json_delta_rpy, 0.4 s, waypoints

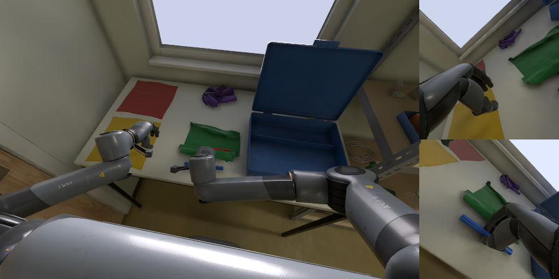R 431 94 817, -1 0 -100, 100 7 -1, 11, tips 17 32 123, 25 60 125, 6 59 124, -14 58 121. L 466 301 891, 17 1 -99, -99 0 -17, 34, tips 17 -22 123, 26 -72 125, 6 -72 125, -15 -72 121. Base. Head 10 56. Camera 120 12 1475, 55 10 -83, 17 -99 0

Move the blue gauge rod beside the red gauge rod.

{"right": {"position": {"x": 2.0, "y": 0.3, "z": 12.0}, "rotation": {"roll": 0.0, "pitch": 0.1, "yaw": -1.0}, "grip": 0.00, "thumb": {"thumb_x": 0.8, "thumb_y": 10.0, "thumb_z": -2.7}, "index": {"index_x": 0.0, "index_y": -4.6, "index_z": -1.3}, "middle": {"middle_x": 0.0, "middle_y": -2.9, "middle_z": -1.1}, "ring": {"ring_x": 0.1, "ring_y": -2.5, "ring_z": -0.9}}, "left": {"position": {"x": 0.5, "y": -0.8, "z": 0.0}, "grip": 0.36, "thumb": {"thumb_x": -0.1, "thumb_y": 0.7, "thumb_z": -0.2}, "index": {"index_x": -0.3, "index_y": 0.0, "index_z": 0.0}, "middle": {"middle_x": 0.0, "middle_y": 0.2, "middle_z": -0.3}, "ring": {"ring_x": -0.3, "ring_y": 0.5, "ring_z": -0.3}}, "base": {"forward": -0.8, "left": 0.0, "turn_left": 0.0}, "head": {"pan": -0.4, "tilt": 0.2}}
